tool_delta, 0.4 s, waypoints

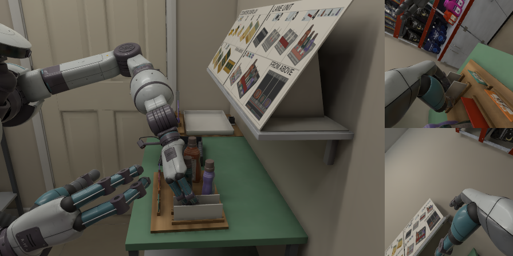R -137 256 421, 57 -17 80, 72 -36 -59, 119, tips 21 -14 152, 30 130 154, 6 130 155. L 1 485 690, 47 88 -5, -4 8 100, 18, tips 22 -39 153, 30 -77 154, 6 -77 154. Camera 548, 1 36 93, 100 -2 0

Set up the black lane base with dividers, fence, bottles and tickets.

R500500500 L500500500501501499491t500495500i500504500m500505500
